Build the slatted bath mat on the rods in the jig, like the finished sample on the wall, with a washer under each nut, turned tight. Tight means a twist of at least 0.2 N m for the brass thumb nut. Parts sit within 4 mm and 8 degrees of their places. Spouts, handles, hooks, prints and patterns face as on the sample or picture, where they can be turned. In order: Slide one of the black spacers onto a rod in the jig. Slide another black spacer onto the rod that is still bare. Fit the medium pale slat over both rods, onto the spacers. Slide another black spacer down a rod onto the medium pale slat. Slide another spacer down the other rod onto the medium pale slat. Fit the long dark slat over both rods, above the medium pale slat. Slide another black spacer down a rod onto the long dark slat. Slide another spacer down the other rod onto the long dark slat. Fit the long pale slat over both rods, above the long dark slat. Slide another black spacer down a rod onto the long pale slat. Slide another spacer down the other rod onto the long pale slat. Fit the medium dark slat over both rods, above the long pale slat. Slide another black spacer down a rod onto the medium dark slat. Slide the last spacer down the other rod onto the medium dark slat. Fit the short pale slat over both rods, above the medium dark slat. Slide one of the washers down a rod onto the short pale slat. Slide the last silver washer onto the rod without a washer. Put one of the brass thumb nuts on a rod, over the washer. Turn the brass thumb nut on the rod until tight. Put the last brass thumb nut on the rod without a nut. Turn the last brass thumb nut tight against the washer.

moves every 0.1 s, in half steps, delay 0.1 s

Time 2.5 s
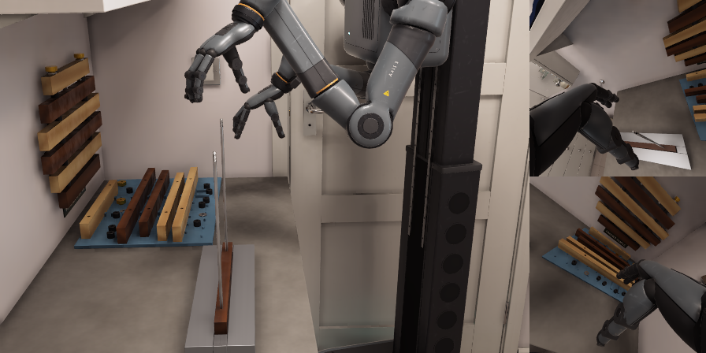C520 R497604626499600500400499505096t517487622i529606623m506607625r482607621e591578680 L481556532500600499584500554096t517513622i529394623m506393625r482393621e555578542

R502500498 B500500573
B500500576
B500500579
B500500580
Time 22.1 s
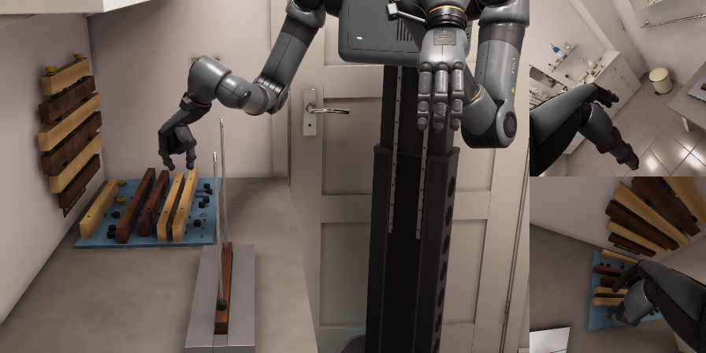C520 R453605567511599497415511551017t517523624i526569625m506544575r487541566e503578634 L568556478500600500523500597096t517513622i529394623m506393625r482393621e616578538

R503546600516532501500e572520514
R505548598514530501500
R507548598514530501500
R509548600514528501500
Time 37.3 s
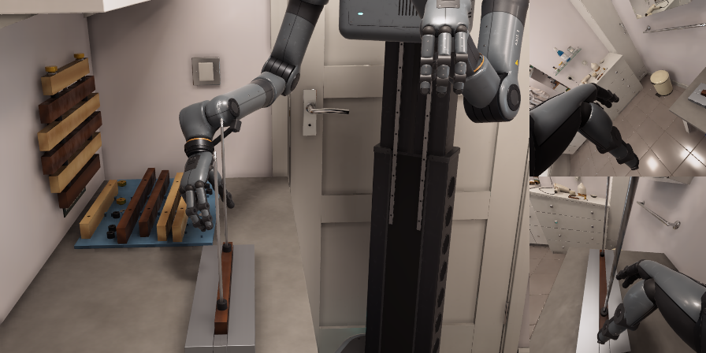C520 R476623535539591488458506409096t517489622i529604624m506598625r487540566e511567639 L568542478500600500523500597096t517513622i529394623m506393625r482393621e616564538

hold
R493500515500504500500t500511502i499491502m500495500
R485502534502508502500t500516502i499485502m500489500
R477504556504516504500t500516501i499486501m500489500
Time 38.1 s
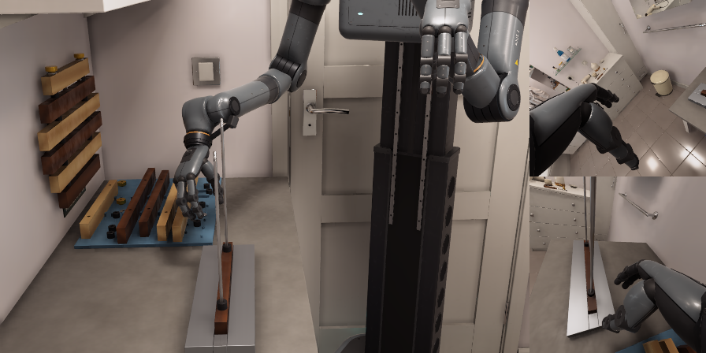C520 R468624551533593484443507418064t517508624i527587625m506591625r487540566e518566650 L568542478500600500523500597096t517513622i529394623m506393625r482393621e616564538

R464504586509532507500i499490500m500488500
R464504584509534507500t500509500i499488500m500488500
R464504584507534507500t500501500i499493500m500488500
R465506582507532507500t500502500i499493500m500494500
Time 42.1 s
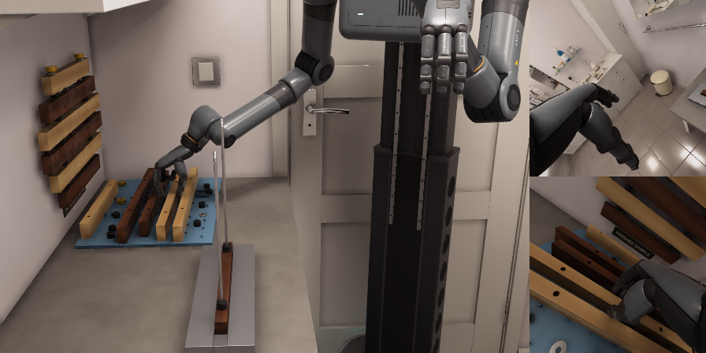C520 R435642619499599489400499497025t517526624i525567625m506568626r487540567e536565662 L568542478500600500523500597096t517513622i529394623m506393625r482393621e616564538

R502486502t500500499m500499499
R502488500t500501500
R500492498t500501500m500499500
R498496500
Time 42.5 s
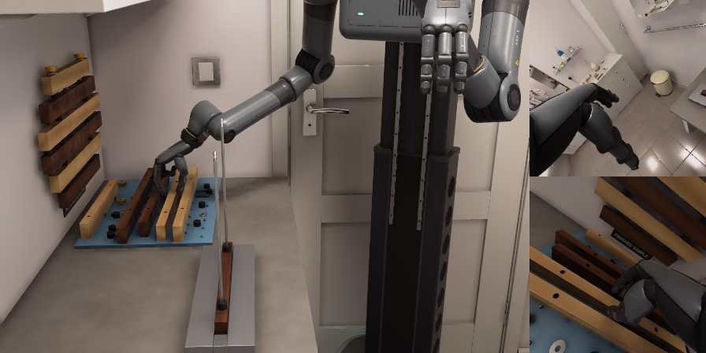C520 R435639619500599489400499497024t517526624i525567625m506568625r487540567e536564663 L568542478500600500523500597096t517513622i529394623m506393625r482393621e616564538

hold
hold
hold
R498506500500500498500
R496512500
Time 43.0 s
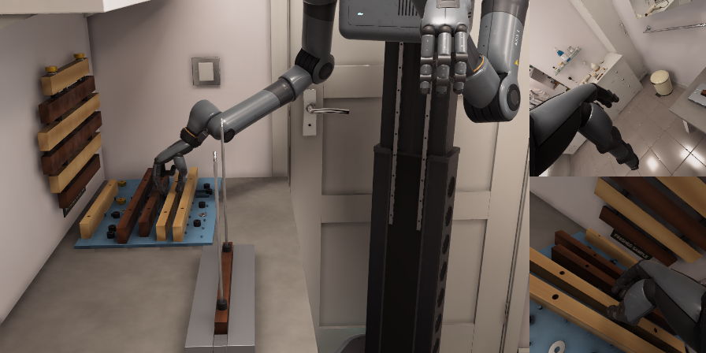C520 R435639619500599489400499497024t517527624i525567625m506567625r487540567e536564663 L568542478500600500523500597096t517513622i529394623m506393625r482393621e616564538

R496514498
R500514498
R504512500
R504510502
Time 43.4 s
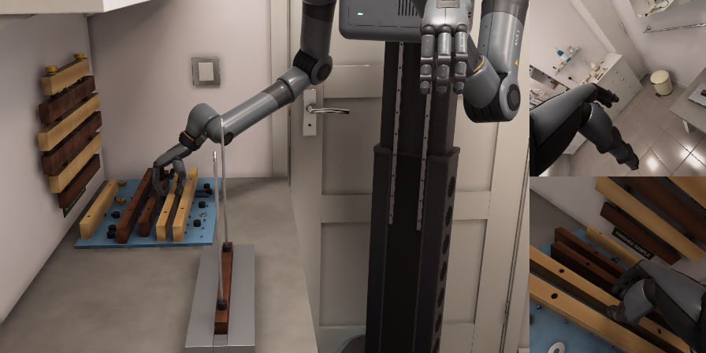C520 R435642619501599489400500497024t517527624i525567625m506567625r487540567e535564662 L568542478500600500523500597096t517513622i529394623m506393625r482393621e616564538

R502510502
R500512500
R500512500
R500512500
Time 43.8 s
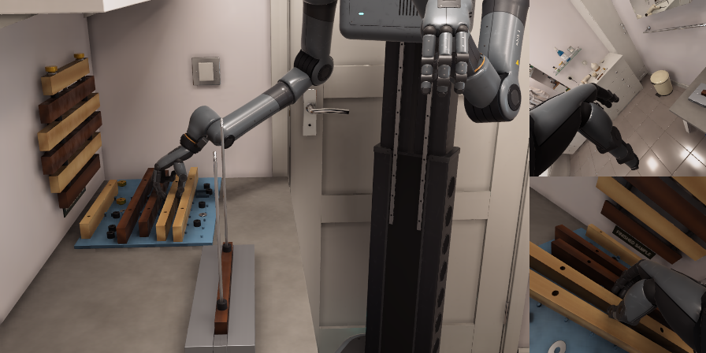C520 R435643619500599489400499497023t517526624i525567625m506566624r487540567e535565661 L568542478500600500523500597096t517513622i529394623m506393625r482393621e616564538

hold
hold
R500500500500500498500m500502501
R500490500
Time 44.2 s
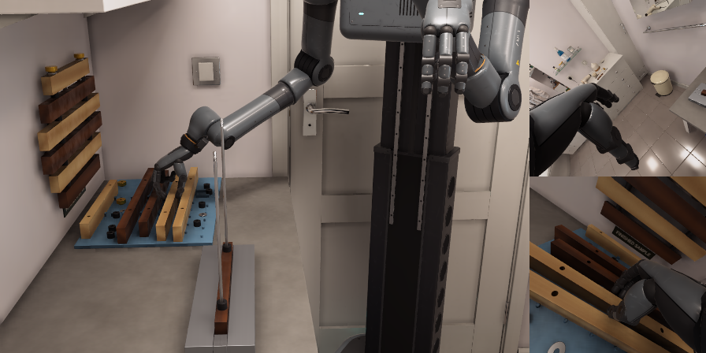C520 R435643619499599489400499497023t517526624i525567625m506566624r487540567e535565661 L568542478500600500523500597096t517513622i529394623m506393625r482393621e616564538

R498484500
R500484500
R500486500
R500488500
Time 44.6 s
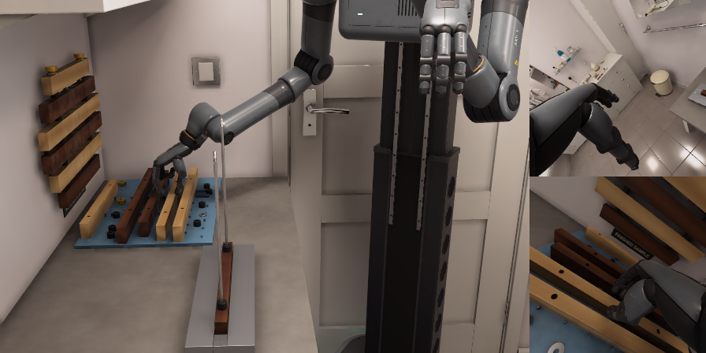C520 R435641619500599489400500497024t517526624i525567625m506567625r487540567e536564662 L568542478500600500523500597096t517513622i529394623m506393625r482393621e616564538

R500492500
R500496500
hold
hold
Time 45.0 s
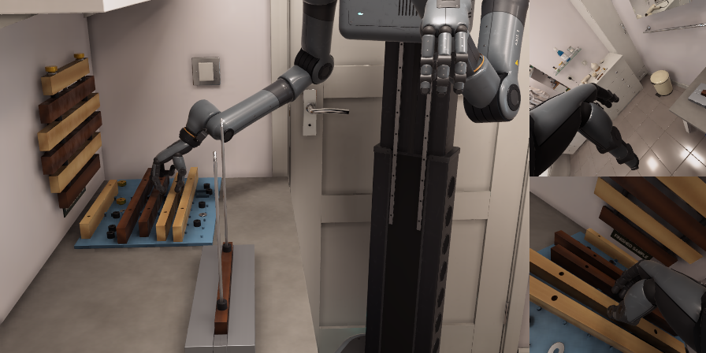C520 R435639619500599489400500497024t517526624i525567625m506567625r487540567e536564663 L568542478500600500523500597096t517513622i529394623m506393625r482393621e616564538

hold
R500506500
R500512500500502500500
R500514500e494500497
R500514500e494500501
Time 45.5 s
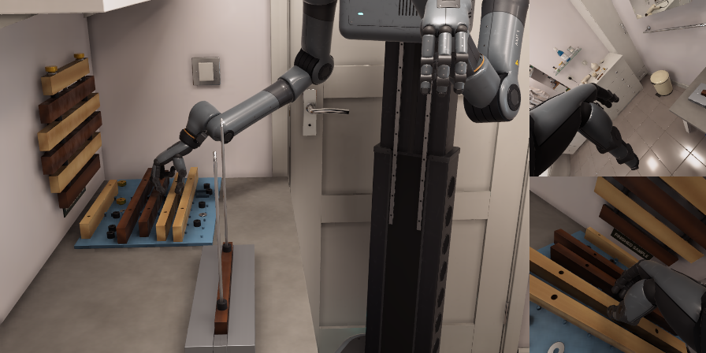C520 R435640619500599489400500498024t517526624i525567625m506567625r487540567e536564662 L568542478500600500523500597096t517513622i529394623m506393625r482393621e616564538

R502512500e498502498
R504510500e502502496
R502512502e499502494
R500512500e497504492
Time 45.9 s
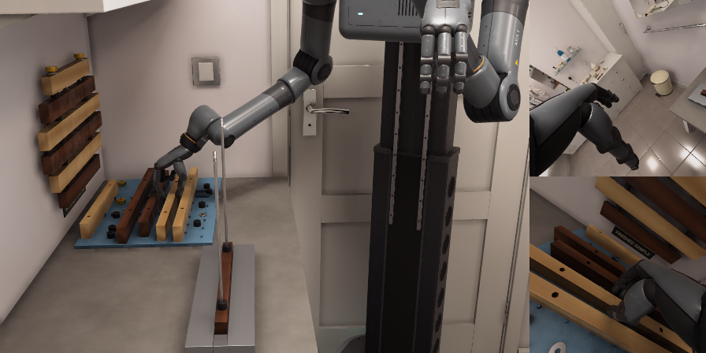C520 R435643619500599489400500498024t517526624i525567625m506567625r487540567e535564662 L568542478500600500523500597096t517513622i529394623m506393625r482393621e616564538

R500512500e497504494
Re498502498
R500512502500500496500
hold
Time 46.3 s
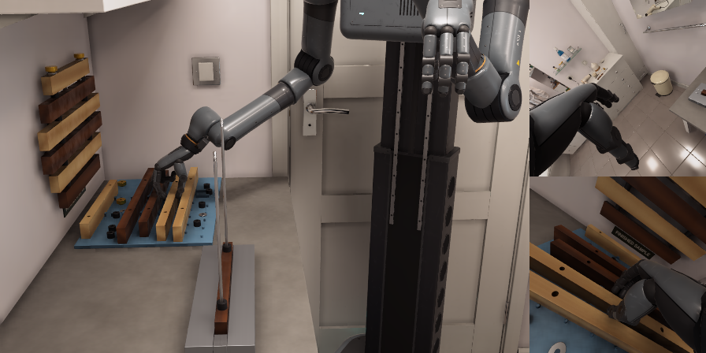C520 R435644619498599489400498498024t517526624i525567625m506566624r487540567e535565661 L569542478500600500523500597096t517513622i529394623m506393625r482393621e616564538

hold
Rt500501500i500497500m500499501
R502512502i500495500m500496501
Ri500495500m500496500
R504512502i500495500m500495500
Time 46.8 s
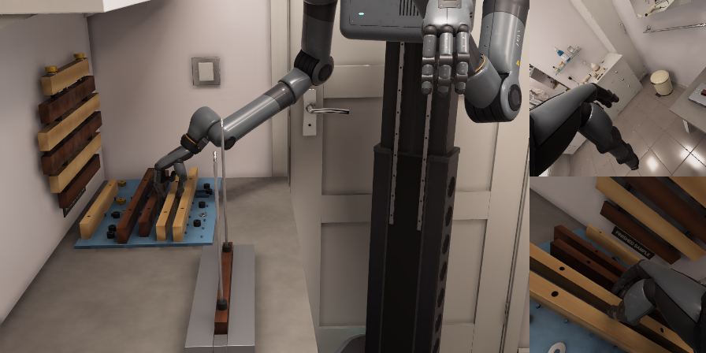C520 R435643619498599489400498498022t517526624i525564625m506565625r487540567e535565661 L569542478500600500523500597096t517513622i529394623m506393625r482393621e616564538

Rt500502500i500499500m500501500
Rt501512497i500495498m500497498r500500498
Rt502522493i499491496m500492496r500500497
Rt503529490i499487495m500488495r500500497
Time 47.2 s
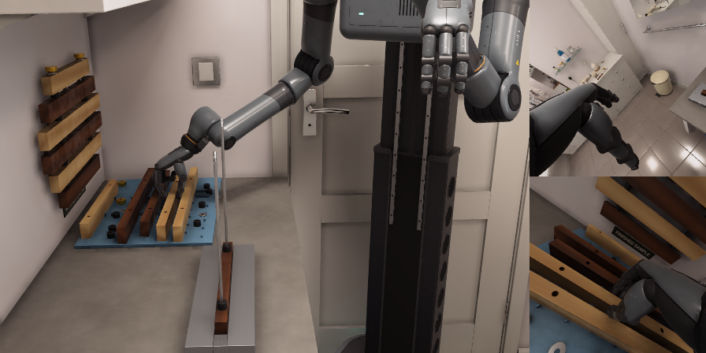C520 R435644619499599489400498498018t517527624i525562625m506562624r487540567e535565662 L568542478500600500523500597096t517513622i529394623m506393625r482393621e616564538

Rt503527490r500500497
Rr500500497
Ri499487495r500500497
R500504500500500498500m500489496r500500497
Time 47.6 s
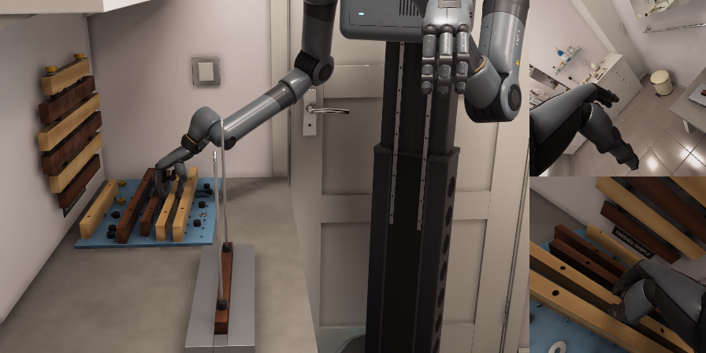C520 R435644619499599489400498498016t517529623i525562624m506561623r487540562e535565661 L569542478500600500523500597096t517513622i529394623m506393625r482393621e616564538

R500496500500500500500
R500494500r500501497
R502494500
R504494500500498500500
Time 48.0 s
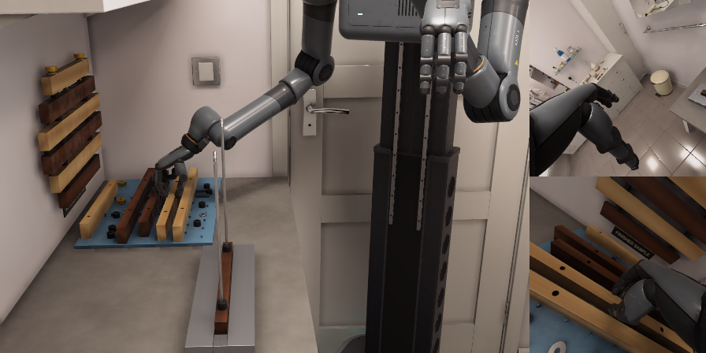C520 R435643619498599489400498498016t516529623i525562624m506562624r487540559e536565662 L568542478500600500523500597096t517513622i529394623m506393625r482393621e616564538

R504496500i499486495m500488495r500501499
hold
hold
Rr500501499
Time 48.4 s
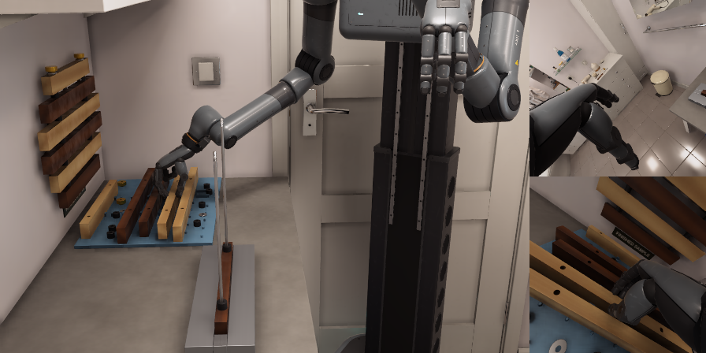C520 R435643619498599489400498497016t516529623i525562624m506562624r487542557e536564662 L568542478500600500523500597096t517513622i529394623m506393625r482393621e616564538

R502502502t503519494i499490497m500491497
R506504501498502500500t502514496i499493498m500494498
Rt502510497i500494498m500495498
R504504500t501507499i500495499m500496499
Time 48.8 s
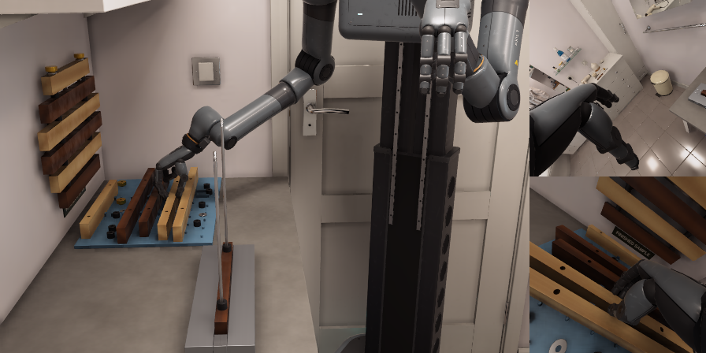C520 R436643619498599489400498497017t516529623i525562625m506563624r486543556e537564662 L568542478500600500523500597096t517513622i529394623m506393625r482393621e616564538

R504506500t501505499i500496499m500497499
R504508500t501504499r500500501
R502512500t501503499i500497499m500498499r500499502
R502512500r500499503
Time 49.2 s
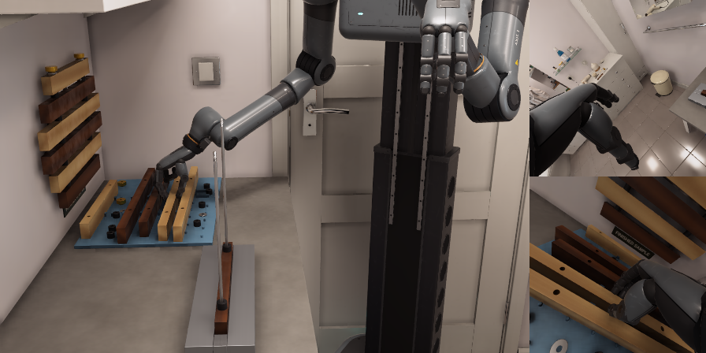C520 R436644619498599488400497498018t516529623i525563625m506563625r486543557e537565661 L568542478500600500523500597096t517513622i529394623m506393625r482393621e616564538

R502510502t501502500r500499503
Rr500499503
Rt500502500
Ri500498500m500499500r500500502
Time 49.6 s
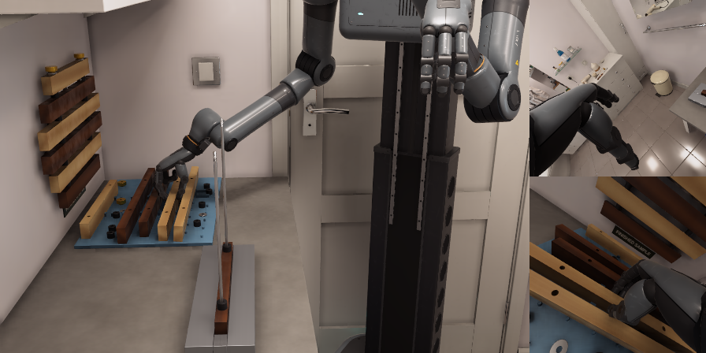C520 R435644619498599488400498498019t517528624i525563625m506563624r487541560e537565661 L568542478500600500523500597096t517513622i529394623m506393625r482393621e616564538

Rt500504499i500497499m500497499r500500502
Rt501512497i499492498m500493498r500500501
Rt502521493i499488496m500489495r500500499
R502502500t503526491i499485495m500487494r500500497
hold
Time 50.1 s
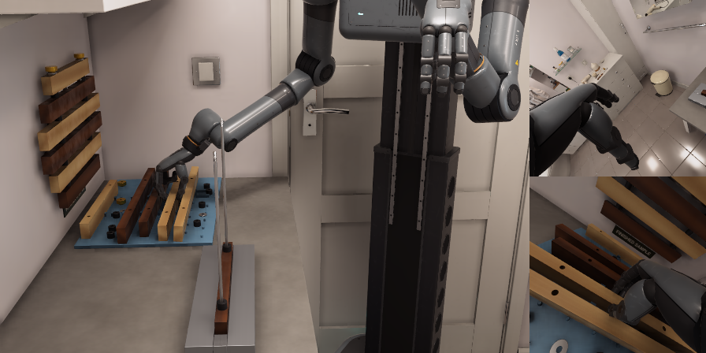C520 R435645619498599488400498498017t517529623i525562625m506562624r487541562e537565661 L568542478500600500523500597096t517513622i529394623m506393625r482393621e616564538

Rm500487495r500500497
hold
R502500502r500501498
R502490502
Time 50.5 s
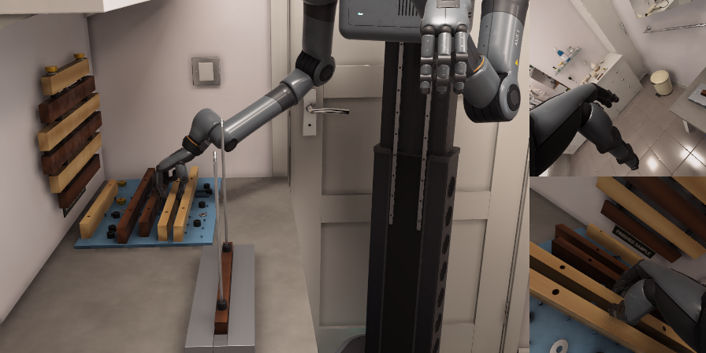C520 R436645619498599488400498498016t517529623i525562625m506562624r487541558e537565661 L568542478500600500523500597096t517513622i529394623m506393625r482393621e616564538

R502478500
R502460500m500487494r500501499
R502444498
R503422488
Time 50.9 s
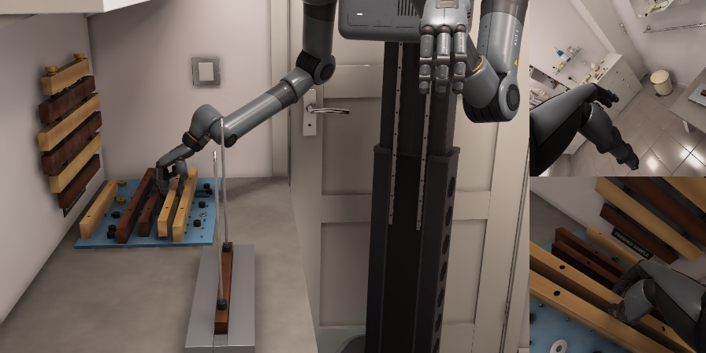C520 R436641619498599488400498498016t517529623i525562625m506562624r487542557e538564663 L568542478500600500523500597096t517513622i529394623m506393625r482393621e616564538

R504410474
R507422441
R512440413
R513450400e484520461
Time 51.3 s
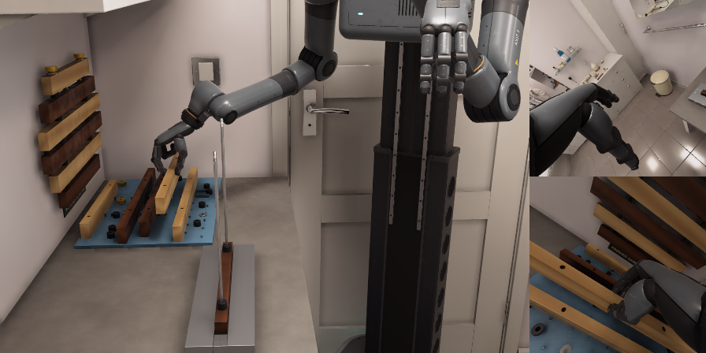C520 R437624612498599488400498498016t517529623i525562625m506562624r486543557e539563665 L568542478500600499523500597096t517513622i529394623m506393625r482393621e616564538

R515454398e473516466
R515454398e459512472
R515452400e460512461
R513452402e467516447
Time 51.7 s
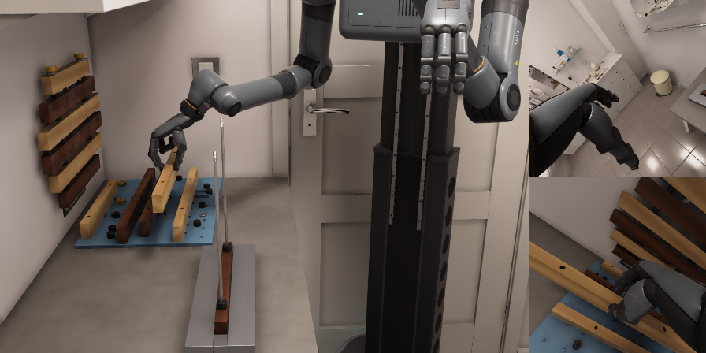C520 R441613590498599489400498498016t517529623i525562625m506562624r486543557e533566658 L568542478500600500523500597096t517513622i529394623m506393625r482393621e616564538

R513452402e470516436
R515452400e470514432
R515450400e466510431
R515448402e458504434
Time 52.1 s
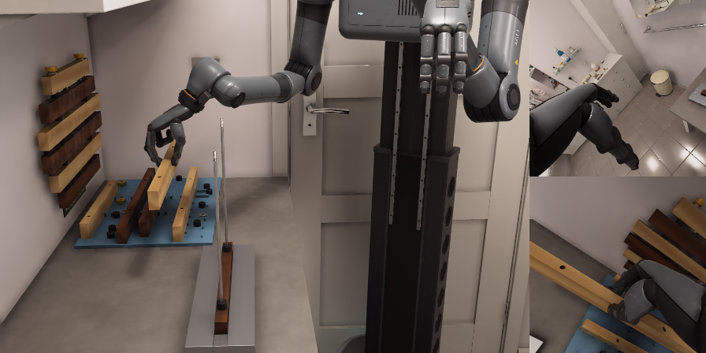C520 R444603569498599489400498498016t517529623i525562625m506562624r486543557e526570644 L568542478500600499523500597096t517513622i529394623m506393625r482393621e616564538

R515446404e450496436
R513446406e454494432
R513444406e465492423
R522440408498500500500e473488420
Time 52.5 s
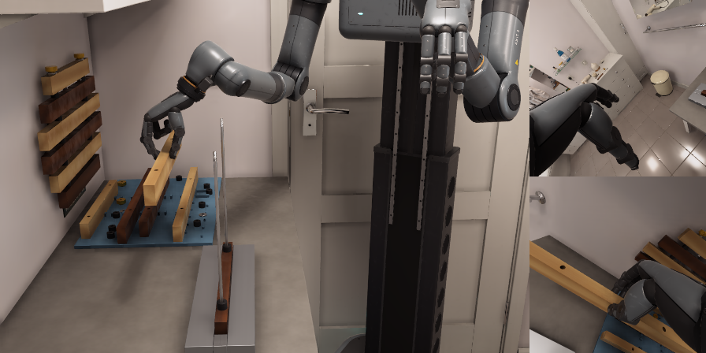C520 R447591547498599489400498498016t517529623i525562625m506562624r486543557e516569629 L568542478500600499523500597096t517513622i529394623m506393625r482393621e616564538

R530436413e467480429
R539434420e468476435
R546432428e476476434
R554430435e474474440
